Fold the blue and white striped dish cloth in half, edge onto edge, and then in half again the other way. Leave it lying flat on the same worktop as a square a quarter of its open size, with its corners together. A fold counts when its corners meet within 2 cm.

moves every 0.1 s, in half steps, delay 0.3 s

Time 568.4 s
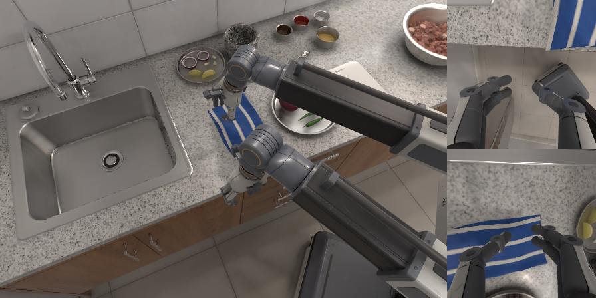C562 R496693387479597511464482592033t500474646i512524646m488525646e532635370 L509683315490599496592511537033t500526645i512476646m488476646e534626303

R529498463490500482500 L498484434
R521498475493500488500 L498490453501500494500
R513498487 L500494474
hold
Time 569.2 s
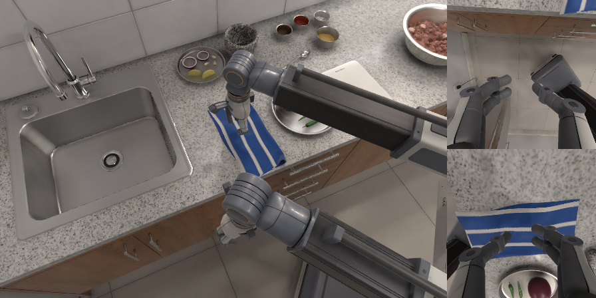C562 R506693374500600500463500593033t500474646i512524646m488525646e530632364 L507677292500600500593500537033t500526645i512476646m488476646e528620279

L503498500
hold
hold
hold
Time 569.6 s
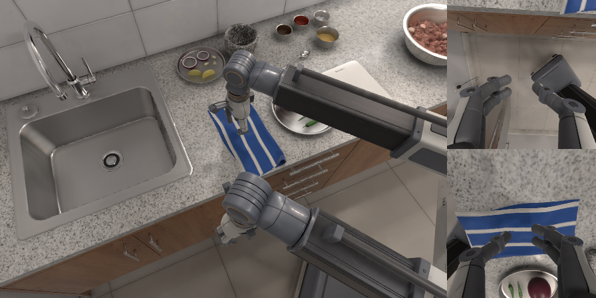C562 R506693374500600500463500593033t500474646i512524646m488525646e530632364 L507677292500600499593500537033t500526645i512476646m488476646e528620279

R508512501
R517540505
R523556507500498500500
R523556507
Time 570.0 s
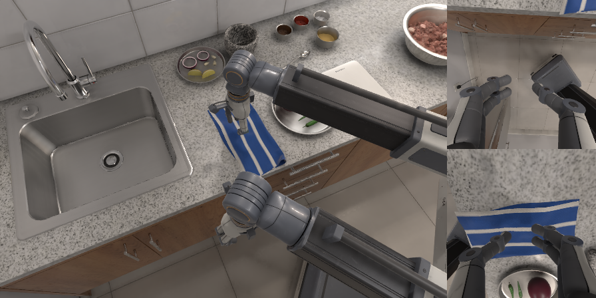C562 R506693374500600500463500593033t500474646i512524646m488525646e530632365 L507677292500600499593500537033t500526645i512476646m488476646e528621280

R519546505500498500500
R511538501
R503526500
R502516499
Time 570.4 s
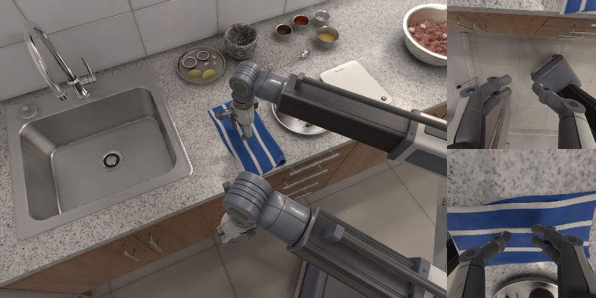C562 R511705376500600500462500592033t500474646i512524646m488525646e534641366 L507677292500600499593500537033t500526645i512476646m488476646e528621280

R502506499
R502508499
R502506499
hold
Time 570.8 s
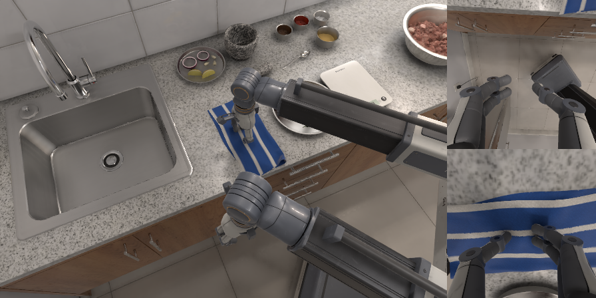C562 R511709376500600500461500592033t500475646i512524646m488524646e535647366 L507677292500600500593500537033t500526645i512476646m488476646e528621280

Rt500499500i500500501
R502504499
hold
Ri500501501
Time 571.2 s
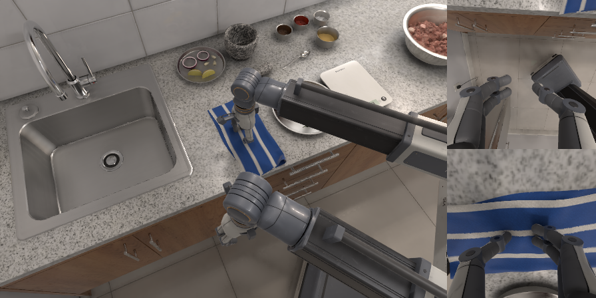C562 R511709376500600500461500592033t500475645i512524646m488525646e535647366 L507677292500600500593501537033t500526645i512476646m488476646e528621280

Rm500500501
Rt500504500i500495500m500496500
hold
Rt500504500i500495500m500495500
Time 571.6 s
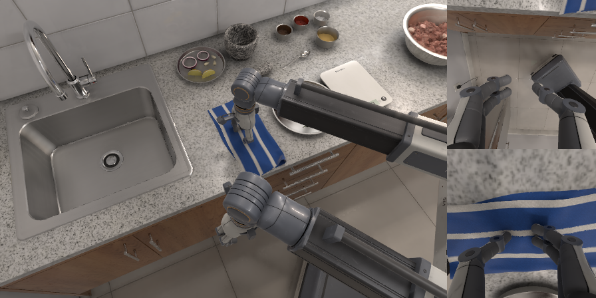C562 R511709376500600500461500592033t500474645i512524647m488524646e535647366 L507677292500600500593500537033t500526645i512476646m488476646e528621280

Rt500504500i500495500m500495500
Rt500504500i500495500
Rt500504500i500495500m500496500
Rt500504500i500495500m500496500
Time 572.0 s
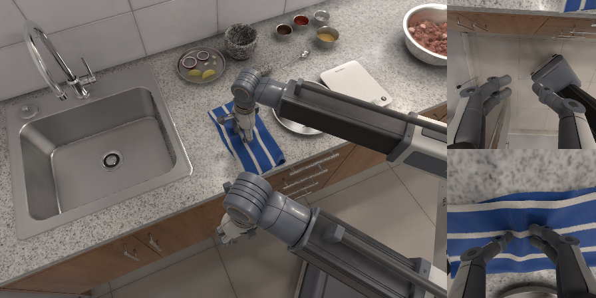C562 R511709376500600500461500592025t500478645i512520646m488521646e535647366 L507677292500600500593500537033t500526645i512476646m488476646e528621280

Rt500504500i500496500m500496500
Rt500504500i500496500m500496500
Rt500504500i500496500m500496500
Rt500504501i500496501m500496501
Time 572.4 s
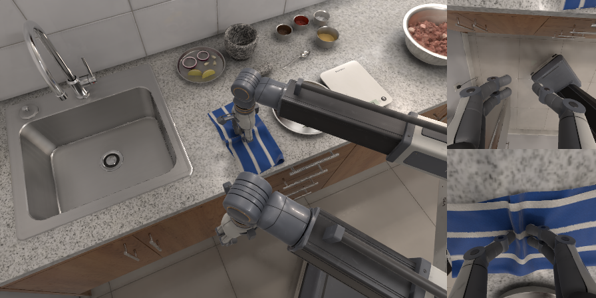C562 R511709376500600500461500592016t500482645i512514646m488516646e535647366 L507677292500600500593500537033t500526645i512476646m488476646e528621279

Ri500496501m500496501
Rt500504500i500496500m500496500
Rt500505500i500494500m500495500
Rt500506500i500494500m500495500
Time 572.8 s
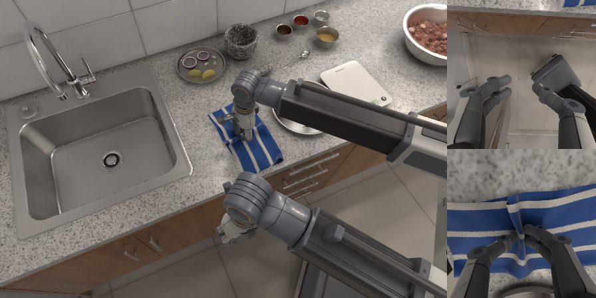C562 R511709376500600500461500592008t500486645i512510647m488512646e535647366 L507677292500600500593500537033t500526645i512476646m488476646e528621279

Rt500500499i500499500m500495500
Rt500499500m500494500
Rm500494499
Ri500499500m500499500
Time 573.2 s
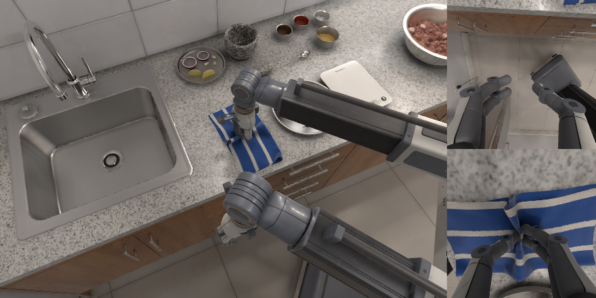C562 R511709376500600500461500592001t500489646i512507647m488508647e535646366 L507677292500600500593501537033t500526645i512476646m488476646e528621280

R502506499t500506498i500494498m500496498
Rt500512495i500490496m500491496
Rt500516492i500487494m500488494
hold
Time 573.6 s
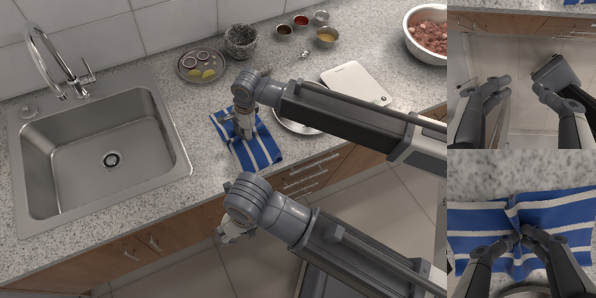C562 R511709376500600500461500592001t500488646i512507647m488505647e535646366 L507677292500600500593500537033t500526645i512476646m488476646e528621280

Rt500515493
R502502499
R502498499
R502490499502498499500
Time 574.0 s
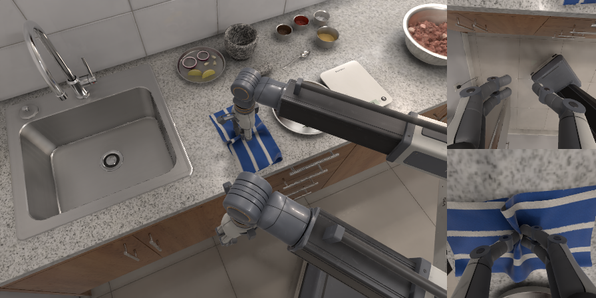C562 R511709376500600500461500592000t500489645i512505646m488505647e534647366 L507677292500600500593500537033t500526645i512476646m488476646e528621279

R502478499i500489495
R502466499500500500500
R503462497
R502468499
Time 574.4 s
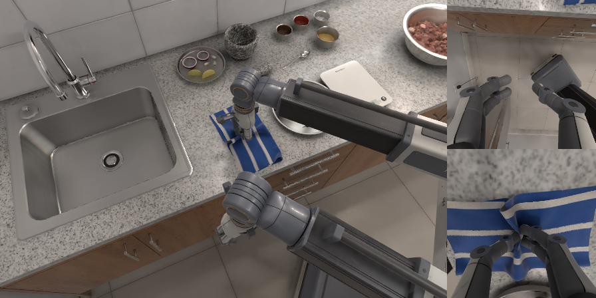C562 R511708376501600500461500592000t500489645i512505646m488505647e534646366 L507678292500600499593500537033t500526645i512476646m488476646e528621279

R502482499
hold
hold
hold
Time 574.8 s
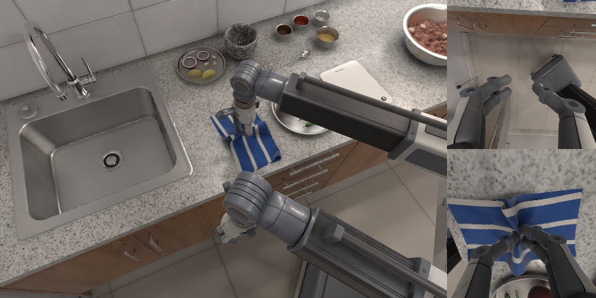C562 R511702376500600500461500592000t500490645i512505646m488505647e534641366 L507677292500600499593500537033t500526645i512476646m488476646e528620280

R505460493
R507422487
R511404476
R516408466
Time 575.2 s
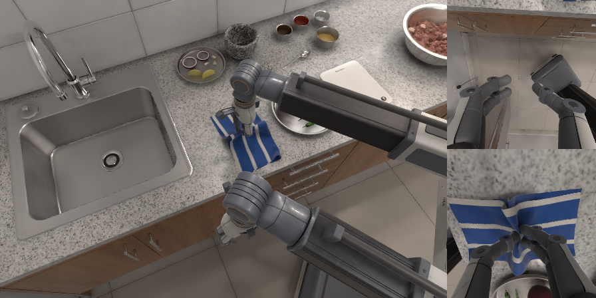C562 R511702376501600500461500592000t500490645i512505646m488505647e534640366 L507677292500600499593500537033t500526645i512476646m488476646e528621280

R524414450500502500500
R532418435
R543432423500502500500
R551446417
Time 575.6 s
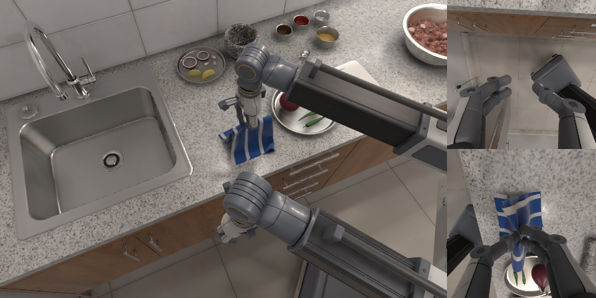C562 R514683370500600500461500592000t500490645i512505646m488505646e537626362 L507677292500600499593500537033t500526645i512476646m488476646e528621279

R550464423500502500500
R546478429
R545490435499502498500
R543496436
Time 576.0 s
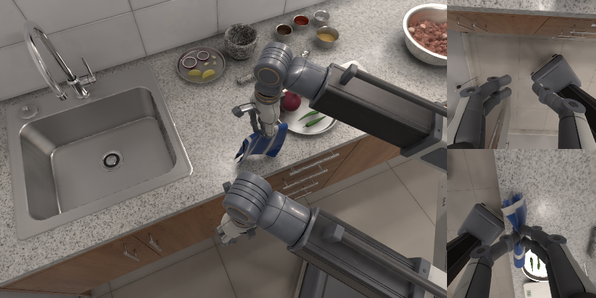C562 R523670354500600501462499593000t500490645i512505646m488505646e545614348 L507677292500600499593500537033t500526645i512476646m488476646e528621280

R543498436498502501500
R545502438497502500500
R539520443495502497500
R527544454489500493500
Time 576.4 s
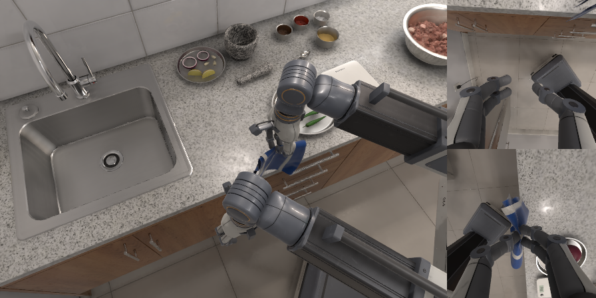C562 R532668341500600501463499593000t500490645i512505646m488505646e555612335 L507677292500600499593500537033t500526645i512476646m488476646e528621280

R515568475487500490500
R505580496486500489500
R492580519484500487500
R483572540484498487500
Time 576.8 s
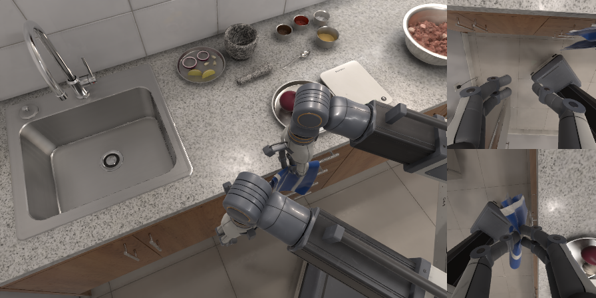C562 R539675330503600496464505593000t500490645i512505646m488505646e562617327 L507677292500600500593500537033t500526645i512476646m488476646e528621280

R475560561484498487500
R472550577486498489500
R468538588491500492500
R467528592495500497500
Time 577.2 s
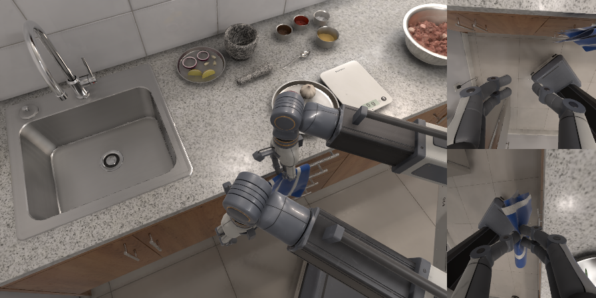C562 R537691335513598485465519592000t500490645i512505646m488505646e555631335 L507677292500600500593500537033t500526645i512476646m488476646e528621279

R465520593
R465518590
R468516588503500503500
R470516584508500506500
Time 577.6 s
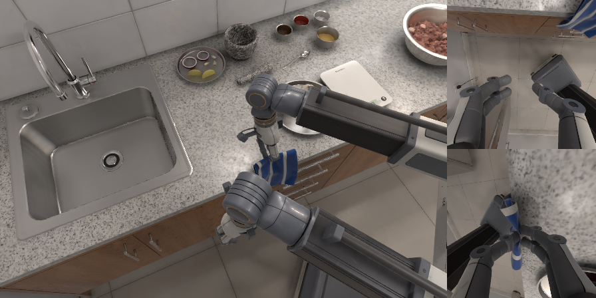C562 R530700354518596478466527590000t500490645i512504646m488505646e543640355 L507677292500600500593500537033t500526645i512476646m488476646e528621279

R472514577510502510500
R476514566512502511500
R482512548510502512500
R490510532509500511500
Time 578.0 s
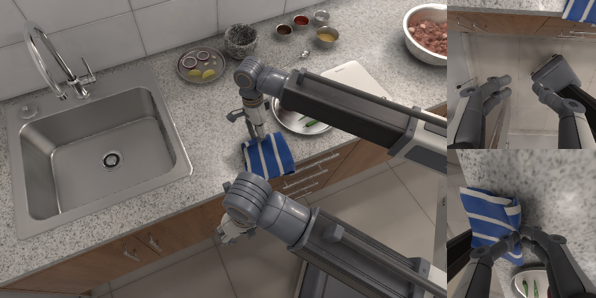C562 R522704372515597480465524591000t500490645i512504646m488505646e536643371 L507677292500600499593500537033t500526645i512476646m488476646e528621279

R495506517505500506500
hold
hold
hold
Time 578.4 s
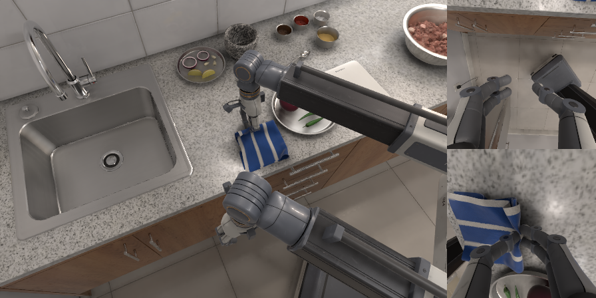C562 R518707382508599486465516592000t500490645i512505646m488505646e536645378 L507677292500600499593500537033t500526645i512476646m488476646e528621279

hold
hold
hold
R503496497
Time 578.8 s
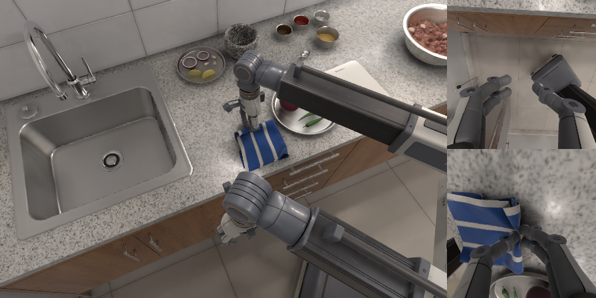C562 R518707382508599486465515592000t500490645i512505646m488505646e536645378 L507677292500600499593500537033t500526645i512476646m488476646e528621280

hold
R502496499
hold
R502496499i500490496m500489495
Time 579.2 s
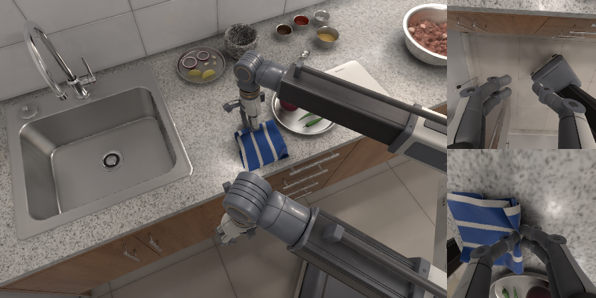C562 R518707382508599486465515592000t500490645i512504646m488505646e536645378 L507677292500600499593500537033t500526645i512476646m488476646e528621280

R502496499t500503498i500502499m500501499
Rt500482501i500523501m500523501
R501496502t500468501i500533501m500533501
Rt500467501
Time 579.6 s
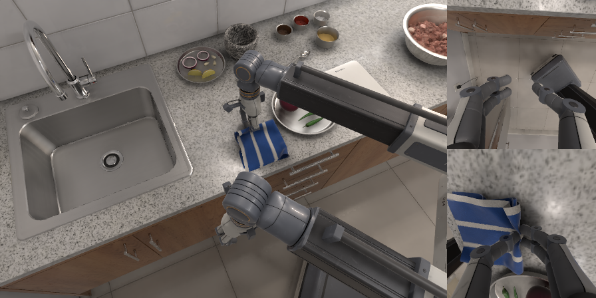C562 R518707382508599486465515592000t500490645i512505646m488505646e536645378 L507677292500600499593500537033t500526645i512476646m488476646e528621280

R501498502i500523499m500523499
R500498500i500513499m500513499
R500496503
R500494503501500502500
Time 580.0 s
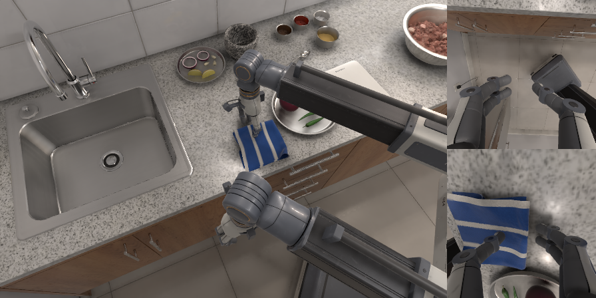C562 R518707382508599486465515592057t500460646i512534647m488534648e536645378 L507677292500600499593500537033t500526645i512476646m488476646e528621279

R499488506504500502500
R499476508505500503500
R498462507
R500450503503500503500
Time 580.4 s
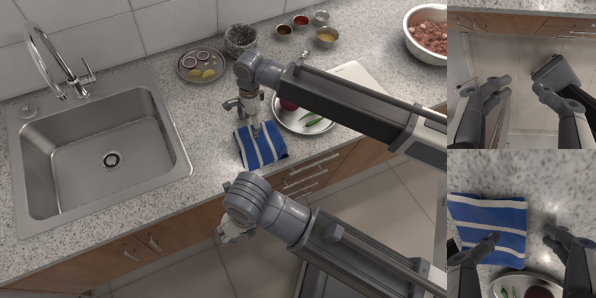C562 R518707383507599487465515592072t500455646i512544647m488544647e536645379 L507677292500600499593500537033t500526645i512476646m488476646e528621280

R501436489504500502500
R504430471505500503500
R506436451508500504500
R509446438508500504500
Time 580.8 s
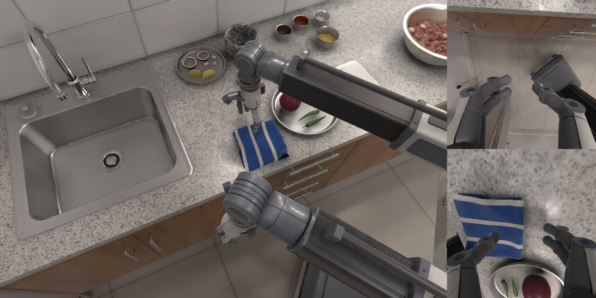C562 R517699384505599490465511593072t500455646i512544647m488544647e536639379 L507677292500600499593500537033t500526645i512476646m488476646e528621279

R509456428505500503500
R509464426505500503500
R509472428505500503500
R508478434505500503500
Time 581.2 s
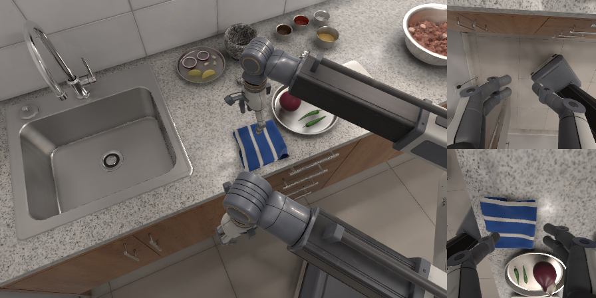C562 R518686374503600495464505593072t500455646i512544647m488544647e539628368 L507677292500600499593500537033t500526645i512476646m488476646e528621279

R507484448504500502500
R505488462
R502492480
R502496493
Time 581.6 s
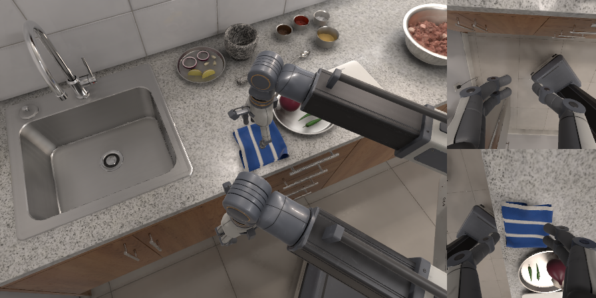C562 R520681360500600499464501593072t500455646i512544647m488544647e543623353 L507677292500600499593500537033t500526645i512476646m488476646e528621280

hold
hold
hold
hold
